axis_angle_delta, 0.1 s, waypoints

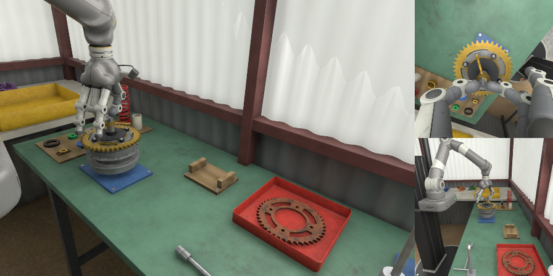R 431 168 933, 0 0 -100, -83 -55 0, 13, tips 0 -21 159, 30 95 176, 0 16 161, -30 95 176. Base. Camera 140 -581 1243, 61 66 -44, 75 -66 5

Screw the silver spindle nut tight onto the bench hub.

position: 0.1 0.0 -0.1; rotation: 0.00 0.00 -1.00 13.8; gripper: 0.0; thumb: 0.0 0.9 -0.5; index: 0.0 0.0 0.0; middle: 0.0 -1.4 -0.8; ring: 0.0 0.0 0.0
base: 0.0 0.0 0.0
